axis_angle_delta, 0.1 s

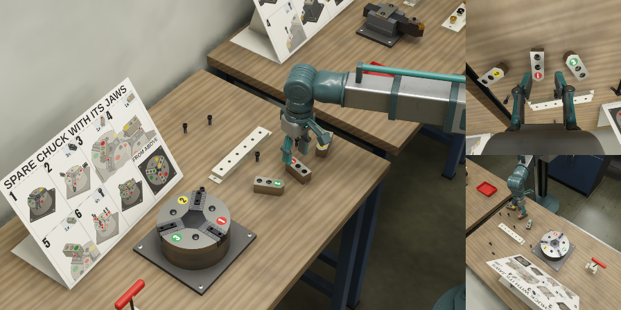R 281 -601 85, 1 0 -100, 98 -21 1, 42. Base. Camera 1376 56 1390, -55 -43 -72, -61 79 -1

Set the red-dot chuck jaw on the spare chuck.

position: -1.1 0.3 -1.6; rotation: 0.04 0.33 -0.94 2.1
base: 0.0 0.0 0.0
